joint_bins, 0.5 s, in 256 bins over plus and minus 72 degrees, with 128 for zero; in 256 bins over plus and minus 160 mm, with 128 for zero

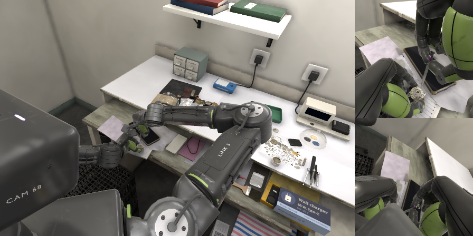R joints 111 57 -123 116 56 -44 55, 509 -223 904, 10 -5 -99, 94 34 7, 0, tips 18 37 106, 20 52 108, 7 44 67, -10 42 59, -22 41 54. L joints 79 -4 -108 85 22 -61 148, 499 -207 833, 19 -64 -74, -96 -29 0, 15, tips 16 -25 124, 16 -65 125, 7 -44 71, -9 -41 63, -21 -39 57. Torso joints 369. Camera -110 -171 1544, 71 -23 -67, -25 -97 7

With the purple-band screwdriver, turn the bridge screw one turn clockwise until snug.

127 131 127 115 179 149 49 0 128 128 128 128 128 128 128 128 128 128 128 128 128 128 128 128 128 128 128 128 128 128 28 128 128 128 128 128 128 128 128 128 128 128 128 128 128 128 128
